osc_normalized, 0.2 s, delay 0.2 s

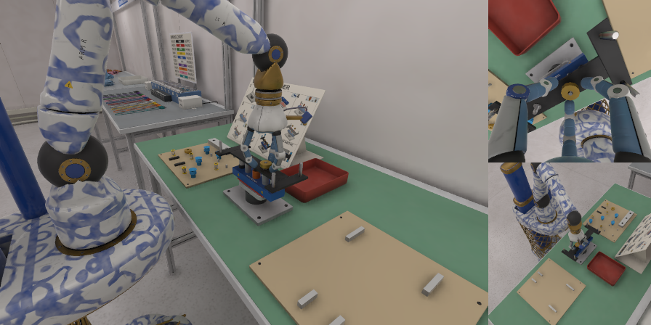R 449 -105 993, 0 0 -100, -90 -43 0, 42, tips 0 -29 147, 25 15 147, -25 14 147. Base. Camera 92 -544 1269, 49 75 -44, 83 -56 -1

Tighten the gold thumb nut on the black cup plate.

[0.000, 0.000, 0.004, -0.002, 0.000, 0.671, 0.40, 0.000, 0.000, 0.000, 0.000, 0.000, 0.000, 0.000, 0.000, 0.000, 0.000, 0.000, 0.000]
